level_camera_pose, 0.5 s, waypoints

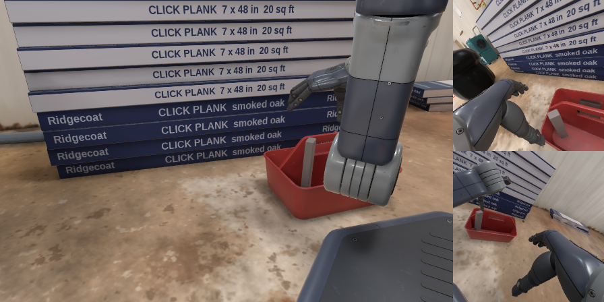R 496 120 452, -14 97 19, 18 -16 97, 96, tips 15 -12 123, 21 106 124, 4 106 125, -13 107 122, -28 104 102. L 221 219 728, -6 95 30, 88 19 -43, 96, tips 15 12 123, 21 -106 124, 4 -106 125, -13 -107 121, -27 -101 104. Camera 542, 0 41 91, 100 1 0
R624530363486597519518484597096t500500500i500500500m500500500r500500500l500500500 L555555432494595530588519457096t500500500i500500500m500500500r500500500l500500500

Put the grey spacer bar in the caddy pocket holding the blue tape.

done
